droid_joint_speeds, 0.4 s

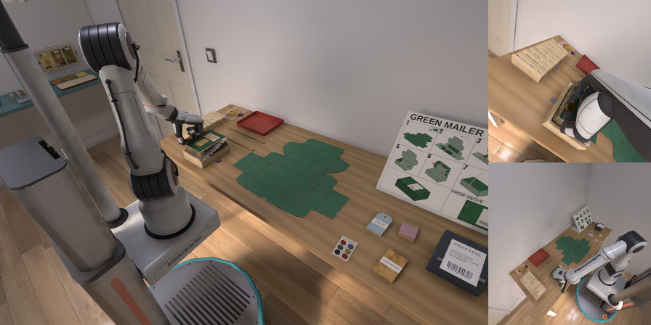R joints -53 1 135 -69 36 89, 409 317 87, 0 1 -100, 100 6 0, 7, tips 24 45 154, 26 85 155, 9 61 96, -14 57 86, -30 57 78. Torso joints 477. Base. Camera -175 -634 749, 55 58 -60, 67 -74 -10

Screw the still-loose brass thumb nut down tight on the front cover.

[-0.23, 0.53, -0.69, 0.31, 1.52, 0.68, 1.00, 0.000, 0.000, 0.000, 0.000, 0.000, 0.000, 0.000, 0.001, -0.010, -0.001, 0.002, -0.010, -0.003, 0.004, -0.011, 0.000, 0.000, 0.000, 0.000]
